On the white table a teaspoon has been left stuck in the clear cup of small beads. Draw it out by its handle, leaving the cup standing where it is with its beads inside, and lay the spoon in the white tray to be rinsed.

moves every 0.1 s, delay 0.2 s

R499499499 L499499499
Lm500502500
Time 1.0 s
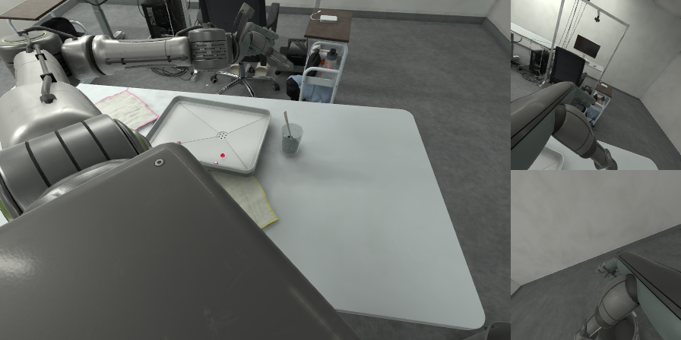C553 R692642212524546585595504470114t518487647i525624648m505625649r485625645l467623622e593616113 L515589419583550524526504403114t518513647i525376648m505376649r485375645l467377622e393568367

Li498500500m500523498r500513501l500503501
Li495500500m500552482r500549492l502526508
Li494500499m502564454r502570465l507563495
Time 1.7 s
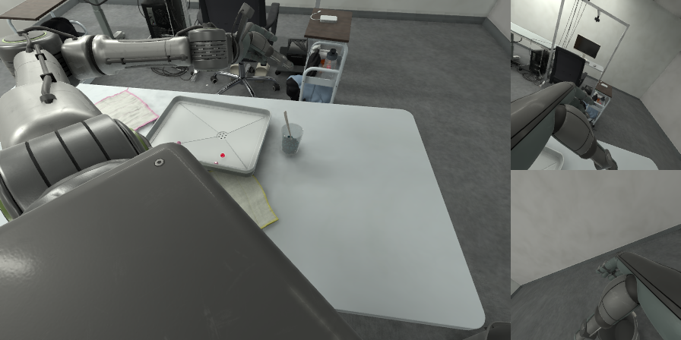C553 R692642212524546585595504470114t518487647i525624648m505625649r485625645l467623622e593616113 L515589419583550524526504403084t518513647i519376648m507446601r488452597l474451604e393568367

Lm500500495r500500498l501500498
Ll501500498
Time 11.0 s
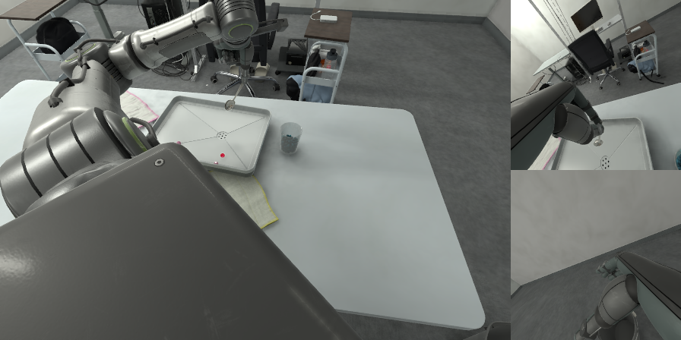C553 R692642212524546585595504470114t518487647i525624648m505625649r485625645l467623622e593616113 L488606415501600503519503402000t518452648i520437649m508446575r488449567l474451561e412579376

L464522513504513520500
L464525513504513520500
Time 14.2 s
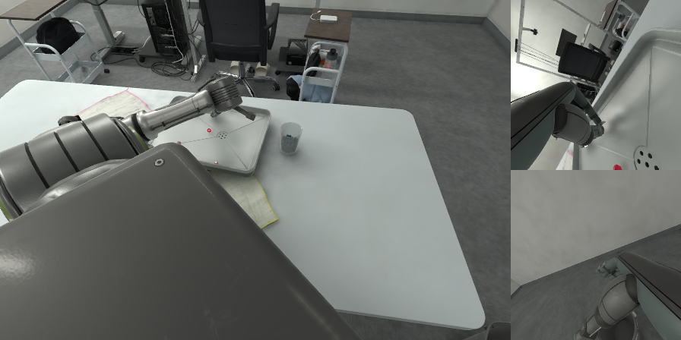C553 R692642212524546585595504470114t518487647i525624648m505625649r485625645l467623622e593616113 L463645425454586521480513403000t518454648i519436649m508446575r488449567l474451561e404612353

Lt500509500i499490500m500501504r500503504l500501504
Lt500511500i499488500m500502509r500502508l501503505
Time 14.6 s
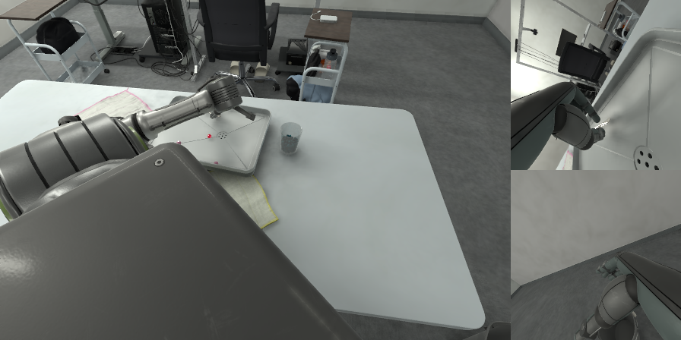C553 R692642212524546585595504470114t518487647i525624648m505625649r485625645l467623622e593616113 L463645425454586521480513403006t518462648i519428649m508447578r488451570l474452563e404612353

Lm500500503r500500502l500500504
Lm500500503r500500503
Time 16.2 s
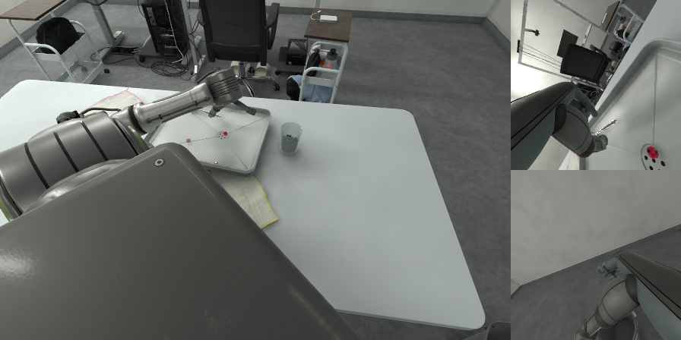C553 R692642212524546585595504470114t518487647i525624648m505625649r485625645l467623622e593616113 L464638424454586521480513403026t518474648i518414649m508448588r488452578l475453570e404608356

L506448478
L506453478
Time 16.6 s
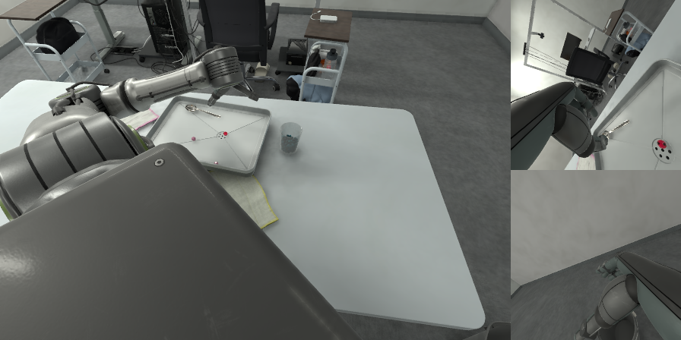C553 R692642212524546585595504470114t518487647i525624648m505625649r485625645l467623622e593616113 L466622418455587521480513403026t518474648i518414649m508448588r488452578l475453570e402595363

L502479488
L501487492
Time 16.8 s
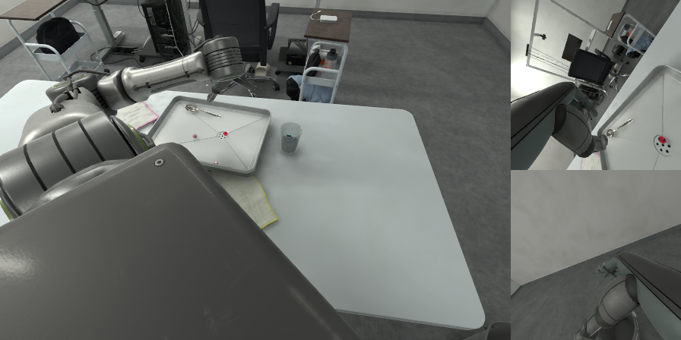C553 R692642212524546585595504470114t518487647i525624648m505625649r485625645l467623622e593616113 L467616415455587521480513403026t518474648i518414649m508448588r488452578l475453570e402590366

hold
L499497498
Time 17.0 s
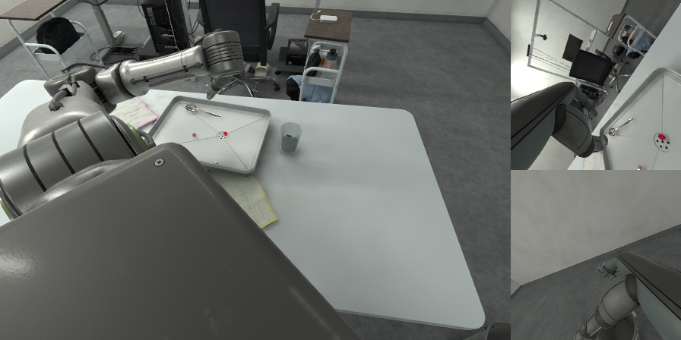C553 R692642212524546585595504470114t518487647i525624648m505625649r485625645l467623622e593616113 L467613413454587521480513403026t518474648i518414649m508448588r488452578l475453570e403587368

hold
hold
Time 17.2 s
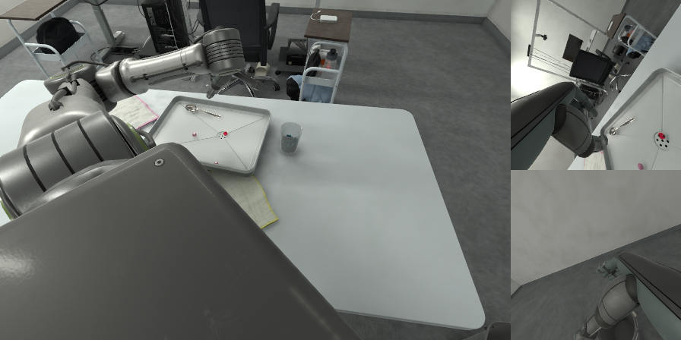C553 R692642212524546585595504470114t518487647i525624648m505625649r485625645l467623622e593616113 L467612412454586521480513403026t518474648i518414649m508448588r488452578l475453570e403586369

hold
hold
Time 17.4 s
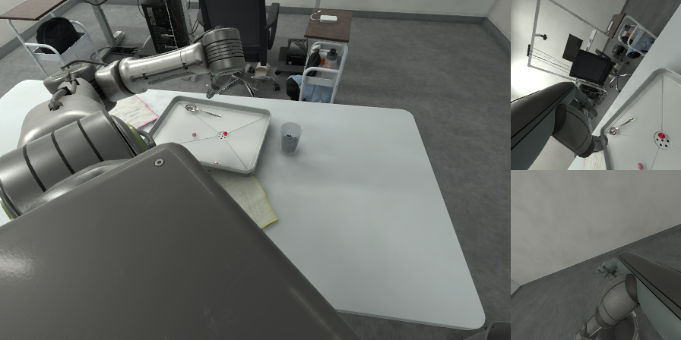C553 R692642212524546585595504470114t518487647i525624648m505625649r485625645l467623622e593616113 L467612412454587521480513403026t518474648i518414649m508448588r488452578l475453570e403586369

hold
hold
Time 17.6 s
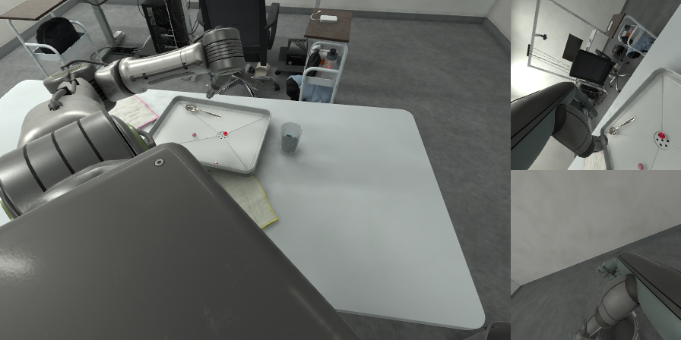C553 R692642212524546585595504470114t518487647i525624648m505625649r485625645l467623622e593616113 L467612412454587521480513403026t518474648i518414649m508448588r488452578l475453570e403586369

hold
hold
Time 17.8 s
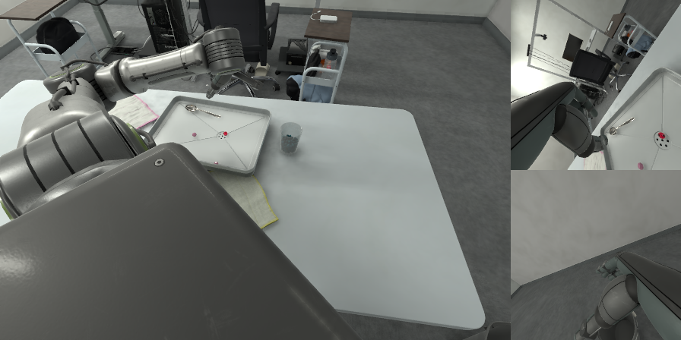C553 R692642212524546585595504470114t518487647i525624648m505625649r485625645l467623622e593616113 L467612412454587521480513403026t518474648i518414649m508448588r488452578l475453570e403586369

hold
hold
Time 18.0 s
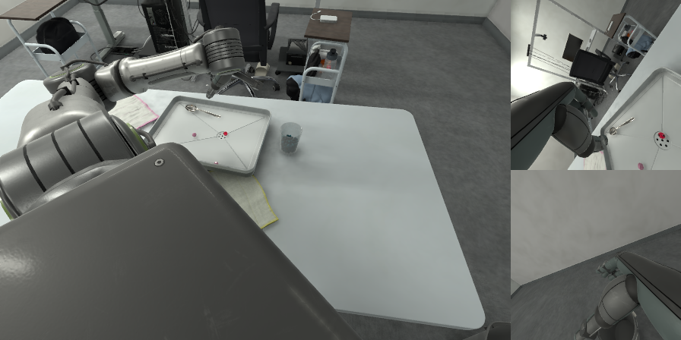C553 R692642212524546585595504470114t518487647i525624648m505625649r485625645l467623622e593616113 L467612412454587521480513403026t518474648i518414649m508448588r488452578l475453570e403586369

hold
hold
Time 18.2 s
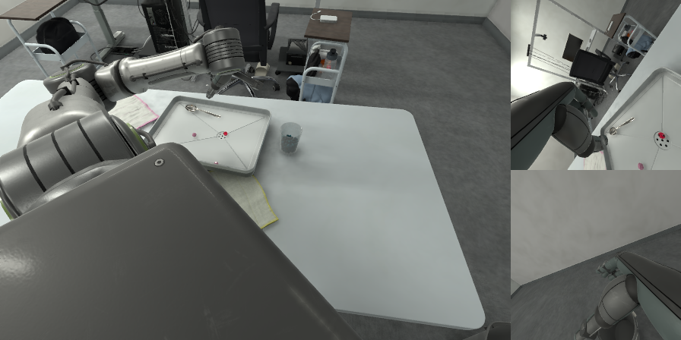C553 R692642212524546585595504470114t518487647i525624648m505625649r485625645l467623622e593616113 L467612412454587521480513403026t518474648i518414649m508448588r488452578l475453570e403586369

hold
hold
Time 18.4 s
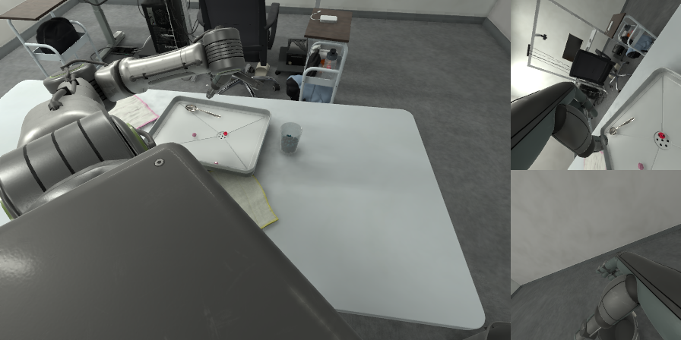C553 R692642212524546585595504470114t518487647i525624648m505625649r485625645l467623622e593616113 L467612412454587521480513403026t518474648i518414649m508448588r488452578l475453570e403586369

hold
hold
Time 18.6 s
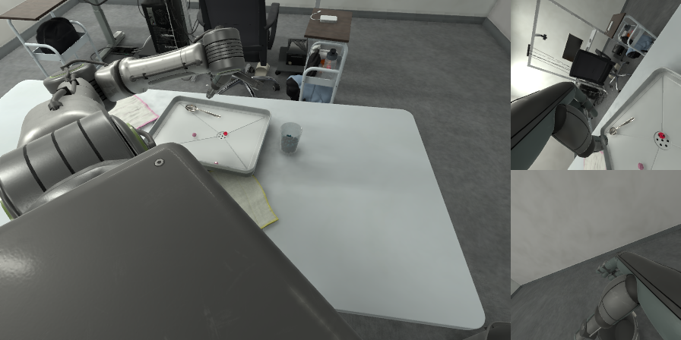C553 R692642212524546585595504470114t518487647i525624648m505625649r485625645l467623622e593616113 L467612412454587521480513403026t518474648i518414649m508448588r488452578l475453570e403586369

hold
hold
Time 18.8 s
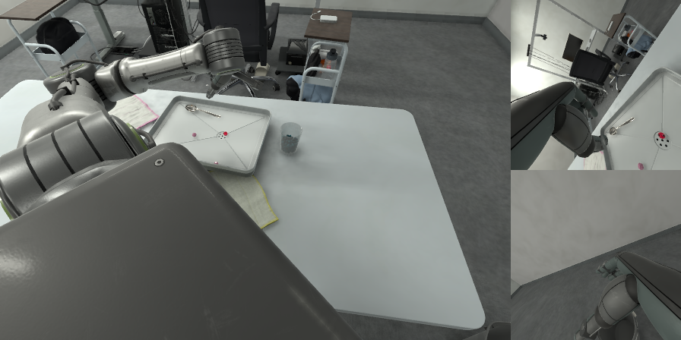C553 R692642212524546585595504470114t518487647i525624648m505625649r485625645l467623622e593616113 L467612412454587521480513403026t518474648i518414649m508448588r488452578l475453570e403586369

done
